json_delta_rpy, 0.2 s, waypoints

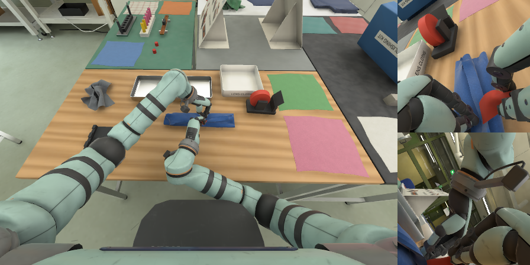R 450 -8 891, 67 -39 -62, 65 -8 75, 0, tips 12 38 105, 19 41 105, 2 39 106. L 508 -19 849, -18 0 -98, -41 91 7, 0, tips 12 -43 101, 18 -40 104, 3 -38 104. Base. Head 0 52. Camera 133 0 1349, 51 0 -86, 0 -100 0

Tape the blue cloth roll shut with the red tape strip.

{"right": {"position": {"x": -1.0, "y": 0.3, "z": -0.5}, "thumb": {"thumb_x": 2.9, "thumb_y": 21.2, "thumb_z": -9.4}, "index": {"index_x": -3.2, "index_y": -13.2, "index_z": -6.8}, "middle": {"middle_x": 2.5, "middle_y": -8.0, "middle_z": -4.6}}, "left": {"position": {"x": 0.2, "y": 0.4, "z": -0.2}, "thumb": {"thumb_x": 3.7, "thumb_y": -16.8, "thumb_z": -10.1}, "index": {"index_x": -1.9, "index_y": 13.7, "index_z": -7.4}, "middle": {"middle_x": 1.3, "middle_y": 6.2, "middle_z": -3.6}}, "base": {"forward": 0.0, "left": -0.1, "turn_left": 0.0}}
